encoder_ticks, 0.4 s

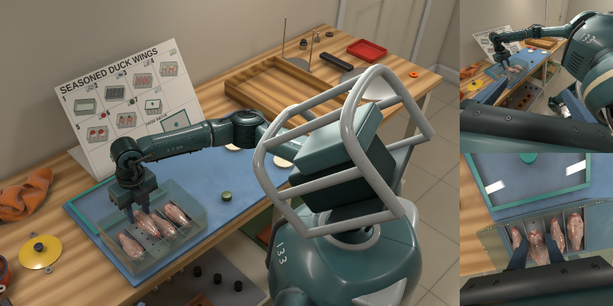R joints 82 22 -80 73 -99 95 74, 550 -111 951, -1 -1 -100, -41 -91 1, 35. L joints -13 59 59 137 -38 85 -43, 236 238 1191, 19 -90 -39, -97 -10 -24, 110. Torso joints 405. Base. Camera -9 576 1921, 30 -68 -66, -91 -41 0
2979,2296,1135,2874,917,3125,2889,35,1905,2716,2718,3604,1611,3017,1563,110,405,0,0,2048

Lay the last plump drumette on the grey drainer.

2973,2288,1132,2864,911,3115,2888,32,1905,2716,2718,3603,1611,3017,1563,110,405,0,0,2048
